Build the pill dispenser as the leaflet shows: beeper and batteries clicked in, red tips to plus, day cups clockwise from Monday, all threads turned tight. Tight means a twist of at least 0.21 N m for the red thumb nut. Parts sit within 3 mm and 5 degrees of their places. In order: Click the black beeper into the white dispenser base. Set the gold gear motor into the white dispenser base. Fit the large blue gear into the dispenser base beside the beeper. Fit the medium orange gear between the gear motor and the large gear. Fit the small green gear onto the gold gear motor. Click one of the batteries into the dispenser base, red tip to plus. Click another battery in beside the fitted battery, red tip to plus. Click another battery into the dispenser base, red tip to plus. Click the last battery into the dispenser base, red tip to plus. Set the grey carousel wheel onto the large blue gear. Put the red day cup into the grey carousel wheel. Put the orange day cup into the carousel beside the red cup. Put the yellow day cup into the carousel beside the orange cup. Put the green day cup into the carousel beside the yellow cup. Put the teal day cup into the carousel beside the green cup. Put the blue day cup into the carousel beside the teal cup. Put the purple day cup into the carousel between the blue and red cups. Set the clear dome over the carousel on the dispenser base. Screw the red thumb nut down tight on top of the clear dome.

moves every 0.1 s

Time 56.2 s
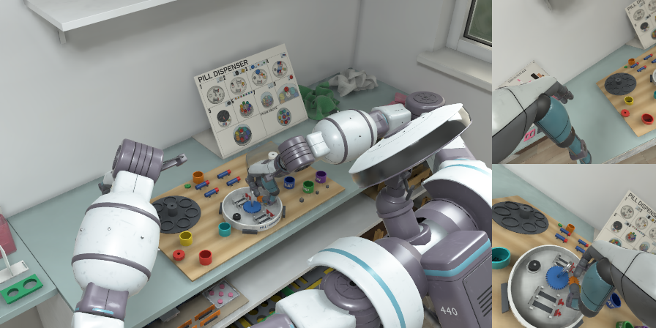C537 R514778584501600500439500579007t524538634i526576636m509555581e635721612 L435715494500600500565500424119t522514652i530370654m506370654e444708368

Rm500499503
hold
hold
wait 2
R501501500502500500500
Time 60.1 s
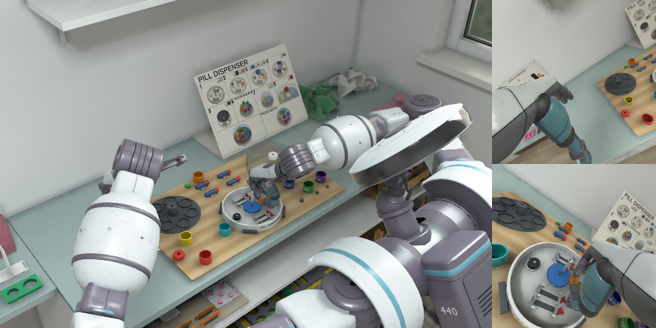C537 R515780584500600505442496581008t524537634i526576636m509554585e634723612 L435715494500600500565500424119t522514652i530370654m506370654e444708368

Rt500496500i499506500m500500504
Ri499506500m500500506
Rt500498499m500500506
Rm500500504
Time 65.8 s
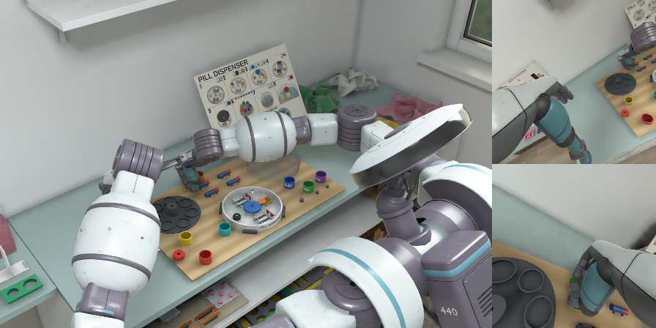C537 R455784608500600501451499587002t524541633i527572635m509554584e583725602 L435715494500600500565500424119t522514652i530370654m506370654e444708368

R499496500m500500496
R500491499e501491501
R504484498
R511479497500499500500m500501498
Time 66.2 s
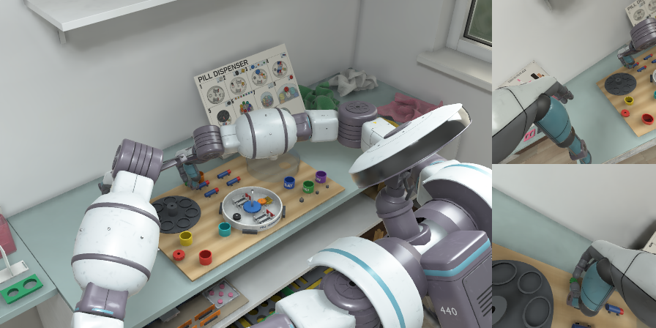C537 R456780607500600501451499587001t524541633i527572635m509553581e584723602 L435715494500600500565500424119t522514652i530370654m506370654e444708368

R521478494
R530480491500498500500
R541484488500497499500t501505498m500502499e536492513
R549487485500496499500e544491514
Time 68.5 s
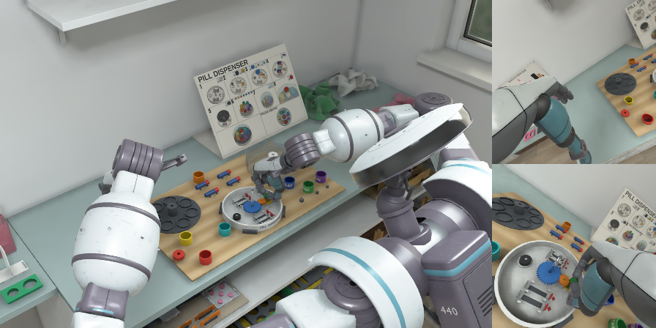C537 R518778588501600501438500579003t524541633i527572636m509556578e642721611 L435715494500600500565500424119t522514652i530370654m506370654e445708368

R500500500499501500500
R501500500499502501500
R502501500499503502500
R502501500499504502500
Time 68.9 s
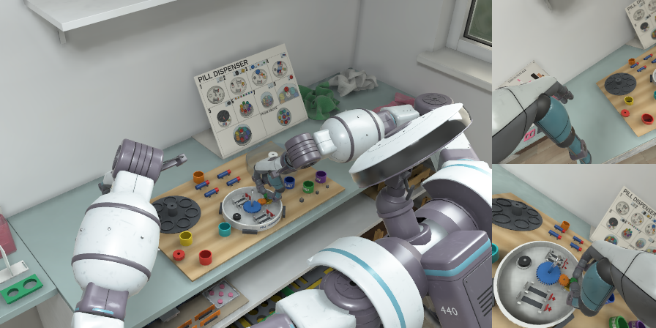C537 R519778587499600499441500580003t524541633i527572636m509556578e642722611 L435715494500600500565500424119t522514652i530370654m506370654e445708368

R501502499500503502500
R500503499500502501500
R500505499
R500505500
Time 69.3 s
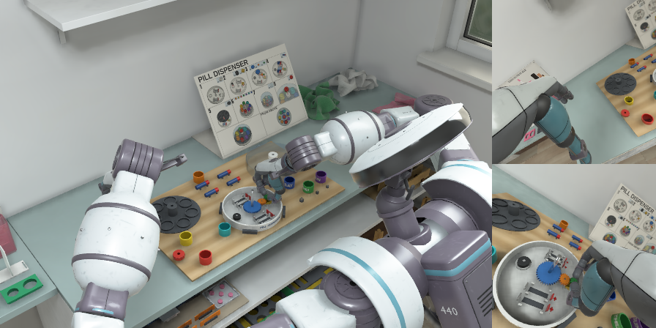C537 R519779587498600499443500582003t524541633i527572636m509556578e642723611 L435715494500600500565500424119t522514652i530370654m506370654e445708368

R500505500
R500504500
hold
R500501500
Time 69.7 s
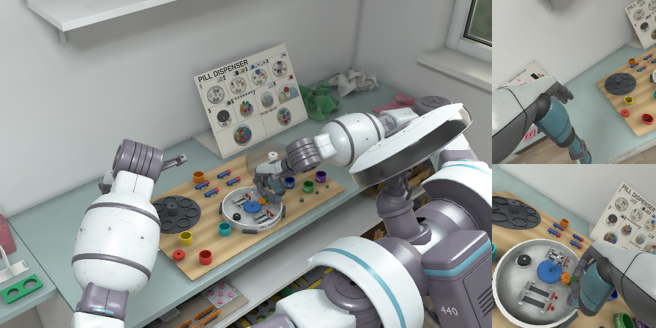C537 R519781587498600499443500582003t524541633i527572636m509556578e642724611 L435715494500600500565500424119t522514652i530370654m506370654e445708368

hold
hold
Rt501502499i500498499
Rt499500500i500499500
Rt500499500i500501500
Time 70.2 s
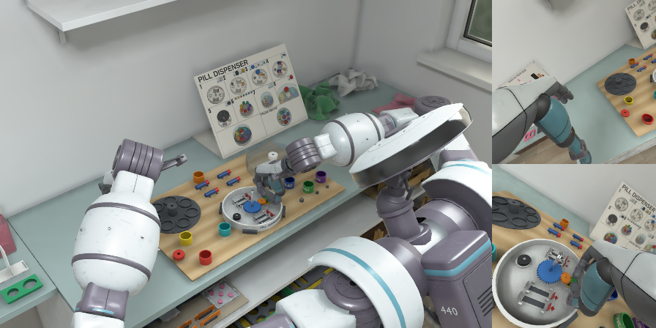C537 R519781587498600499443500582003t524541633i527572636m509556578e642724611 L435715494500600500565500424119t522514652i530370654m506370654e445708368

hold
Rt500498500i500502500
Rt500496500i499506500m500499506
Rt500497500m500498509
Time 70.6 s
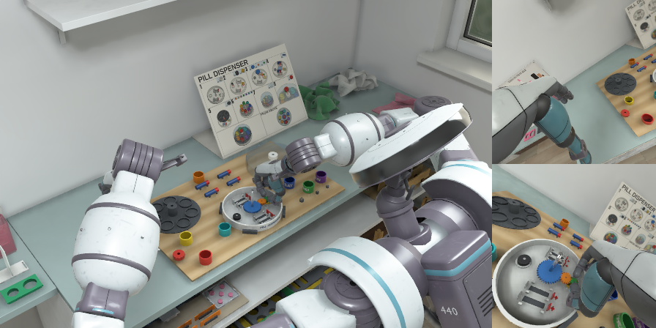C537 R519781587498600499443500582007t524538633i527576636m509555582e642724611 L435715494500600500565500424119t522514652i530370654m506370654e445708368

Rt500499500m500498509
Rt500501500m500500507
Rm500500506
hold
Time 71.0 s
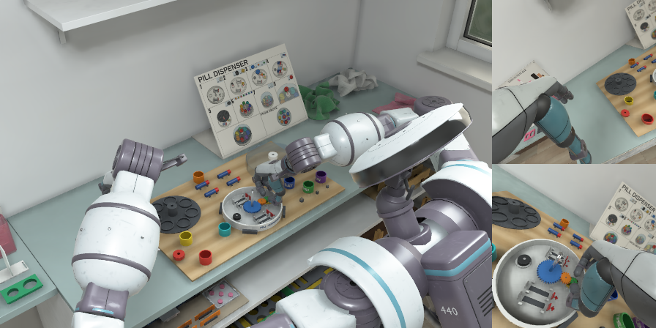C537 R519781587498600499443500582008t524538633i526578636m509554591e642724611 L435715494500600500565500424119t522514652i530370654m506370654e445708368

hold
R500495500501500498500e495494501
R499489500501500497500e492489502
R498482499
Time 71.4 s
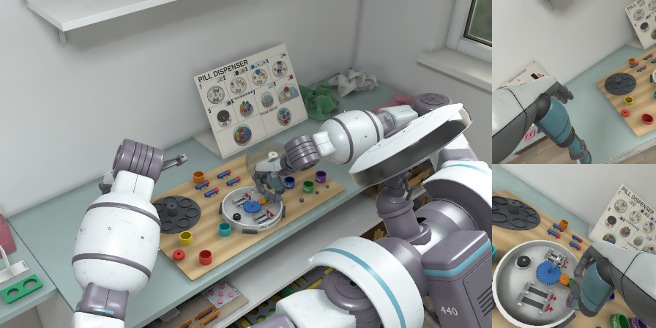C537 R519778587501600500443500582007t524538633i526578636m509554593e641722612 L435715494500600500565500424119t522514652i530370654m506370654e444708368

R499479499
R500480500
R500485500
R500492500
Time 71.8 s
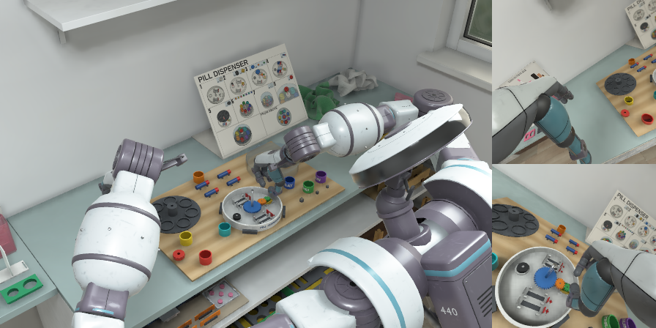C537 R519771587501600500443500582007t524538633i526578636m509554593e640718612 L435715494500600500565500424119t522514652i530370654m506370654e444708368

hold
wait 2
Rt500499501i499502502
Rt500492510i497512512
Rt500473520i495531519
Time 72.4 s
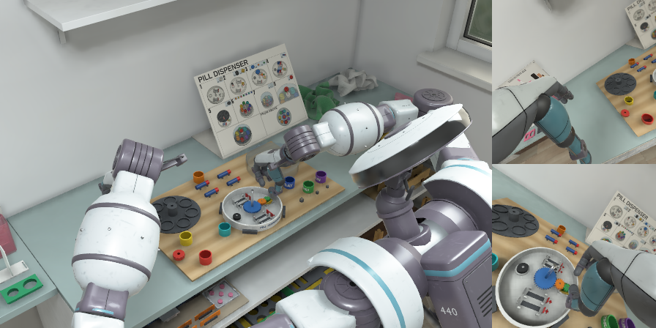C537 R519770587501600500443500582016t524533639i524586644m509554593e640718612 L435715494500600500565500424119t522514652i530370654m506370654e444708368

Rt500460518i497542514
Rt498459508i499535504
Rt498473500i501517499
Rt498487498i500508498
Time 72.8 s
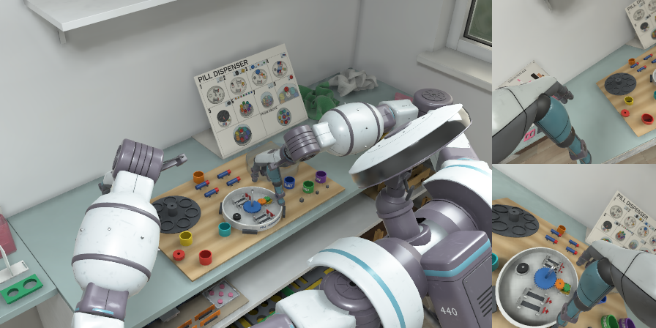C537 R519770587501600500443500582082t522488652i522627654m509554593e640718612 L435715494500600500565500424119t522514652i530370654m506370654e444708368

hold
hold
hold
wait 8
R498497502500497500500t500507501i500491502
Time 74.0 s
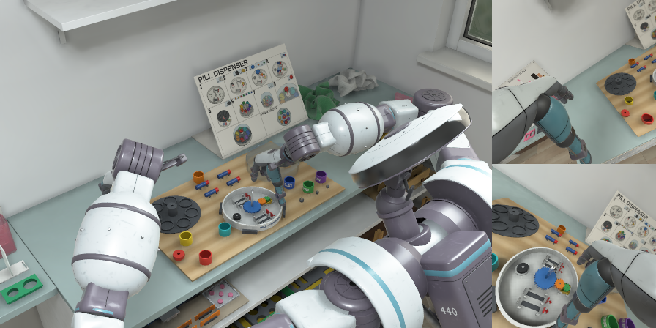C537 R519770587501600500443500582085t522486652i522629653m509554593e640718612 L435715494500600500565500424119t522514652i530370654m506370654e444708368

R495494504500493500500t500510501i500487502
R492493507500488500500t500512501i500486502e506494499
R490495509500483500500t500511500i500488500e510494499
R487496513500477500500t499511500i499489500e513496499
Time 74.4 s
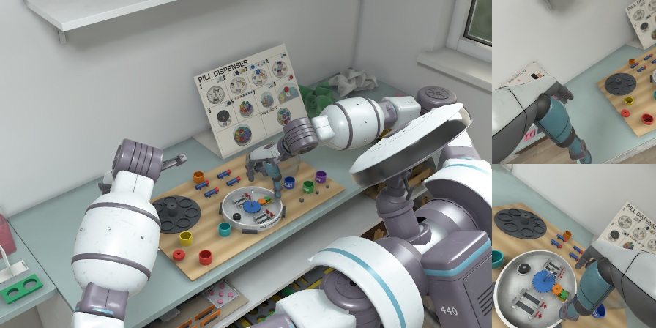C537 R515768590502600500428501570061t522501653i522611655m509554593e642716612 L435715494500600501565500424119t522514652i530370654m506370654e445708368

R485497515500472501500t499511500i499489500e512499498
R482497518500468501500t500511500i500490500e511500499
R481498519499466501500t500511500i500495500e504500499
R480500519499465501500t500509500i500495500e497502500
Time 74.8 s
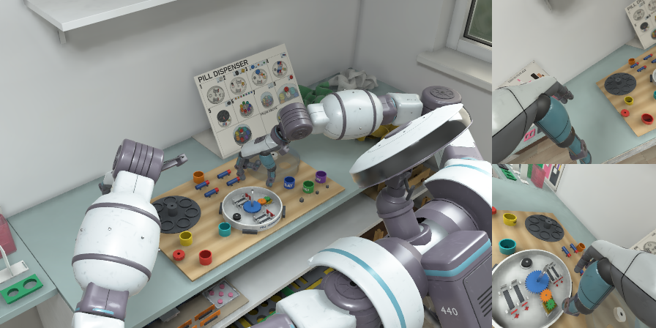C537 R508767597502600500405502532043t521514653i521601655m509554593e645716611 L435715494500600500565500424119t522514652i530370654m506370654e444708368

R479500519499465501500t500504500i500496500e491503501
R480502519499465501500t500503500e484506502
R480502520499465501500i501497500
R480503519500466501500t500499500i500499500
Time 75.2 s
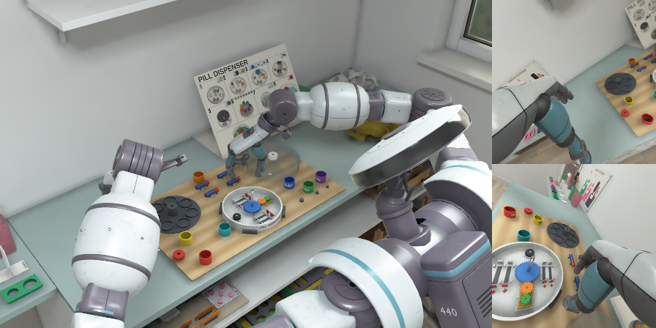C537 R500768604501600500401501484037t521518653i522597655m509554593e639718612 L435715494500600500565500424119t522514652i530370654m506370654e444709368

R481505518500468501500t500501500i500498500
R483506515500471500500i500501500
R486507513500475500500t500501500i500501500
R488508510500480500500e472508497
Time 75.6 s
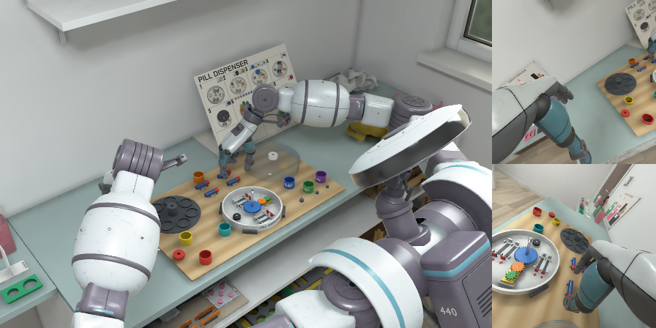C537 R493770610501600500415501448037t521519653i521597655m509554593e626723612 L435715494500600500565500424119t522514652i530370654m506370654e444709368

R491509508500484500500e477505497
R495509505501490500500
R498509503
R499506502501499500500
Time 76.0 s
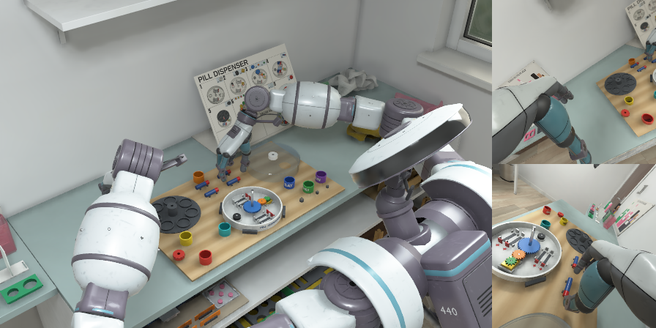C537 R492773612500600501422501438037t521518653i521597655m509554593e619725611 L435715494500600500565500424119t522514652i530370654m506370654e444708368

hold
hold
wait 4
R500504500499500500500
R500508500
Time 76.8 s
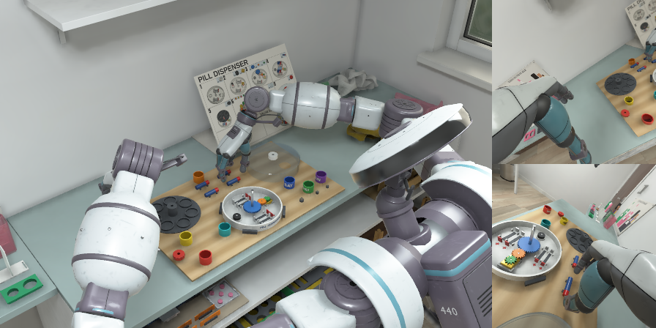C537 R491774612500600501422501438037t521518653i521597655m509554593e619726611 L435715494500600500565500424119t522514652i530370654m506370654e444708368

R500510500
R500509500
R500508500
R500507500t500501500i500498500
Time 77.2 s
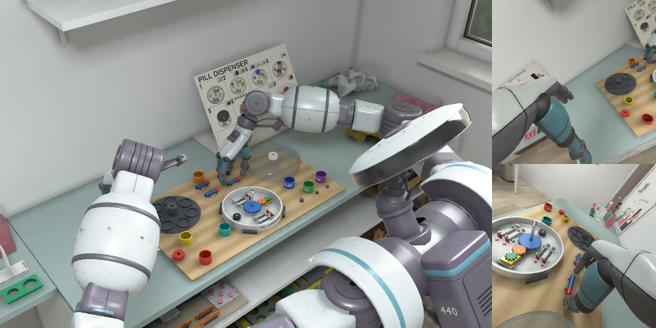C537 R491778612500600500422500437037t521518653i521597655m509554593e619728611 L435715494500600500565500424119t522514652i530370654m506370654e444708368

R500505500t500505500i500495500
R500504500
Rt500504500i500495500
R500501499500499499500t500504500i501495500
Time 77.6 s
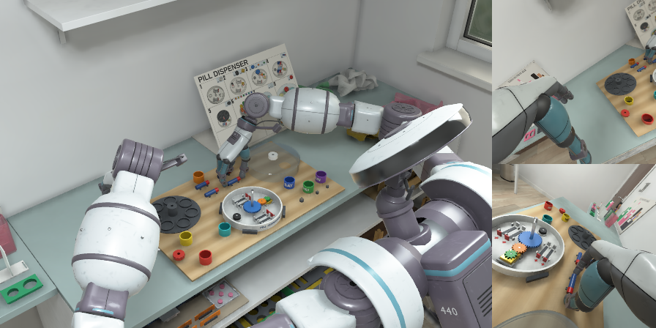C537 R491779612500600500422500438031t521522653i522593655m509554593e619729610 L435715494500600500565500424119t522514652i530370654m506370654e444708368

Ri501495500
R500501500t500499500i500499500
Rt501504499i501496499m500500499
Rt501509499i501491499m500500496
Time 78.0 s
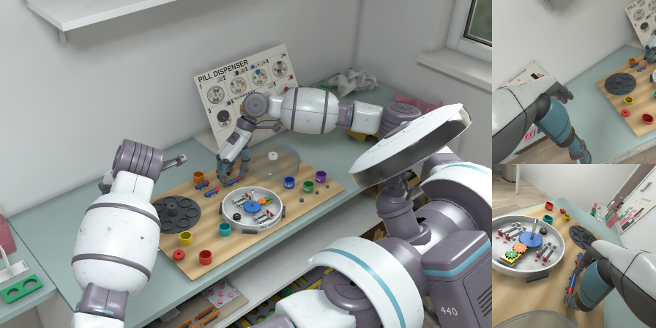C537 R491779612501600500422501437029t521523653i522591655m509554592e618729610 L435715494500600500565500424119t522514652i530370654m506370654e444708368

Rt501512498i501488498
R500498500m500500496
R499493499t501512498i502488498m500500496
R500486495m500500496e503491501
